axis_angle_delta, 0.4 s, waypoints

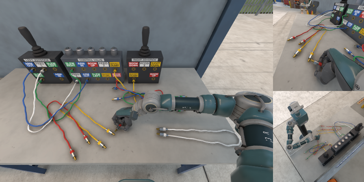R 356 78 5, -41 23 -88, 53 85 -2, 0, tips 19 38 105, 18 62 107, 6 44 67, -10 40 60, -21 40 54. Base. Head 0 47. Camera 133 -3 516, 68 0 -73, 0 -100 0

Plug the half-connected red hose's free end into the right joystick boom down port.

position: 0.4 -0.1 4.8; rotation: -0.03 0.06 -1.00 5.3; thumb: 0.4 2.4 -1.8; index: 0.6 -2.5 -1.8; middle: 0.0 0.1 -0.3; ring: 0.0 0.1 -0.3; little: 0.0 0.1 -0.2
base: 0.0 0.0 0.0
